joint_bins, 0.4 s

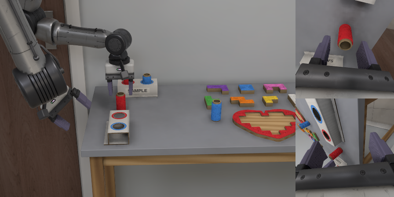R joints 21 2 -123 88 -25 -93 25, 136 70 68, 70 13 -70, -69 -13 -71, 94. L joints -23 7 -5 110 4 -87 107, 243 238 83, 0 0 -100, -98 -18 0, 56. Torso joints 583. Base. Camera 545 -1085 685, -14 89 -42, 99 15 -1

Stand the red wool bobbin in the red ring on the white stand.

128 128 128 128 128 128 128 255 130 126 128 113 127 140 127 77 128 128 128 128
